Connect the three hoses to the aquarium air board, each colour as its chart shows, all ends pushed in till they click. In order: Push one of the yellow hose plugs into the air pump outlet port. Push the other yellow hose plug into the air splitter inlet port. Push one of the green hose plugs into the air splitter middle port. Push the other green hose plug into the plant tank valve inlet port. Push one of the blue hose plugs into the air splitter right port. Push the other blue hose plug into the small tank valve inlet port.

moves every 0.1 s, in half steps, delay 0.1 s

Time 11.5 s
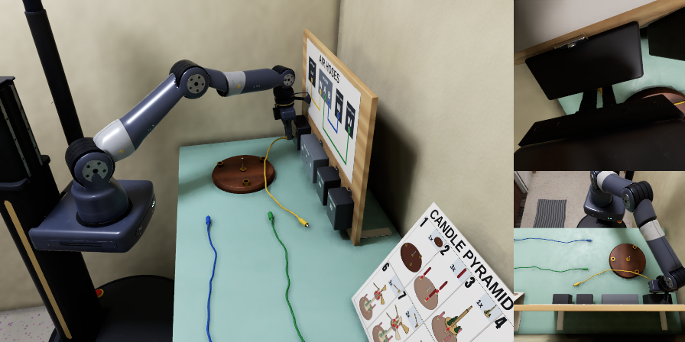C534 R520683576511599502515500401012e445609530

R523496500
R520496500
hold
hold
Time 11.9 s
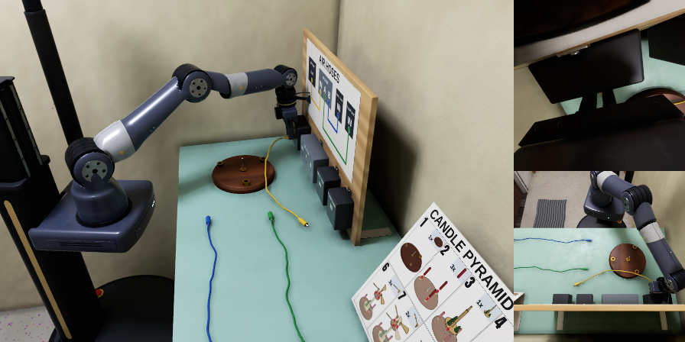C534 R521683576509600501515500401012e446612530

R516496499
R510496499
R506496497
R501496496
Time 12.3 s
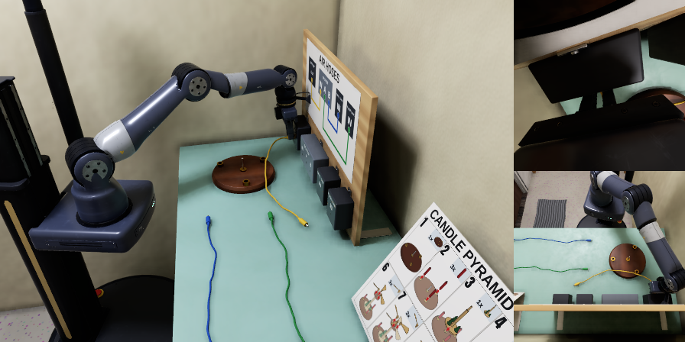C534 R521683576511599502515500401012e445610530

R501496496
R501496496
hold
hold
R499498499500500500500
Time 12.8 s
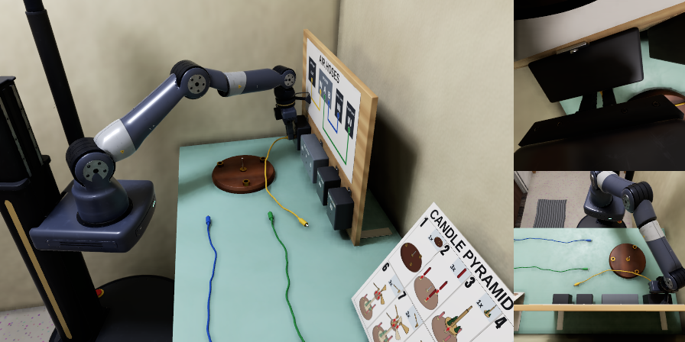C534 R521683576512599502515501401012e445609529

hold
hold
hold
R497498497500500500514
hold
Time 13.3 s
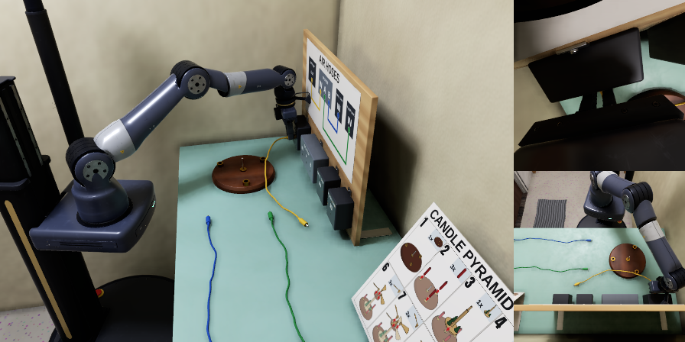C534 R521683576511599502515500401017e445609529

hold
hold
R494490497
R483470494500502497500
